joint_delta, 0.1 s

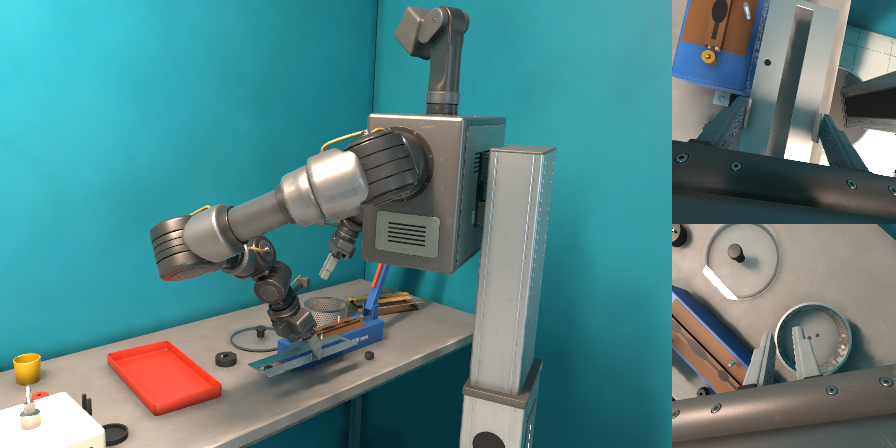R joints 76 67 -104 117 -41 -19 -88, 472 -345 169, 36 27 -89, 60 -80 0, 20. L joints 65 18 -104 107 -47 -16 -122, 344 -12 91, -16 -47 -87, -95 32 0, 79. Torso joints 834. Base. Camera -288 1141 656, 43 -88 -20, -89 -45 4

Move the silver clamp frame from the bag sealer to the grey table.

R500500500500500500500500 L467531483478533500436490 B500500500
